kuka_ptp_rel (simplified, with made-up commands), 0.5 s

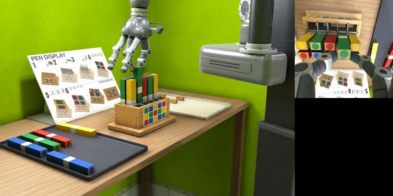R joints 16 24 48 124 -37 44 -75, 456 202 242, 4 6 -100, -37 93 4, 24, tips 0 -25 176, 30 106 171, 0 22 178, -30 105 171. Torso joints 837. Base. Camera -644 863 433, 82 -53 -24, -54 -84 0

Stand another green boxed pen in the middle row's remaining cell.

PTP_REL {A1 -2.47, A2 2.68, A3 -2.65, A4 -0.15, A5 -2.48, A6 -2.33, A7 3.03}
GRIP(9.3)
